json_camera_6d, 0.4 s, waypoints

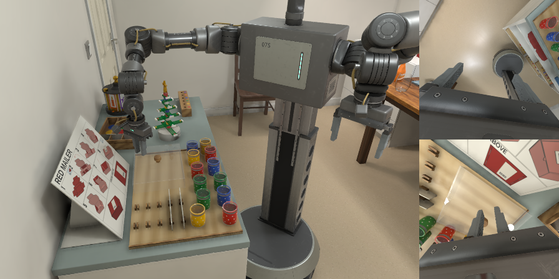R -274 46 1222, 1 85 53, -83 -28 47, 24. L 389 13 820, 1 85 52, -69 -37 62, 110. Base. Camera 801, -1 -85 -52
{"right": {"position": [-0.274, 0.046, 1.222], "rotation": [-0.551, 0.443, -0.707, -0.834, -0.283, 0.473], "gripper": 0.024}, "left": {"position": [0.389, 0.013, 0.820], "rotation": [-0.726, 0.367, -0.581, -0.687, -0.371, 0.625], "gripper": 0.110}, "base": [0.000, 0.000, 0.000]}

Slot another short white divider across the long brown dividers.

{"right": {"position": [-0.194, 0.114, 1.107], "rotation": [-0.130, 0.521, -0.844, -0.991, -0.059, 0.117], "gripper": 0.024}, "left": {"position": [0.389, 0.013, 0.820], "rotation": [-0.726, 0.367, -0.581, -0.687, -0.372, 0.624], "gripper": 0.110}, "base": [0.000, 0.000, 0.000]}
